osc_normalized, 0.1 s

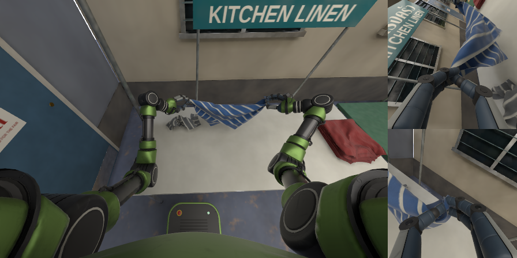R 695 -450 1151, 87 36 -34, 48 -75 45, 0, tips 0 -17 142, 12 -4 144, -12 -4 143. L 678 35 1148, 58 -79 -18, -31 -1 -95, 0, tips 0 2 144, 12 4 144, -12 -4 148. Base. Head 0 55. Camera 108 -2 1678, 57 0 -82, 0 -100 0

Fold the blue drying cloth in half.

[0.000, 0.000, 0.000, 0.000, 0.000, 0.000, 1.00, 0.000, 0.000, 0.000, 0.000, 0.000, 0.000, 0.000, 0.000, 0.000, 0.000, 0.000, 0.000, 0.000, 0.000, 0.000, 1.00, 0.000, 0.000, 0.000, 0.000, 0.000, 0.000, 0.000, 0.000, 0.000, 0.000, 0.000, 0.000, 0.000, 0.000]
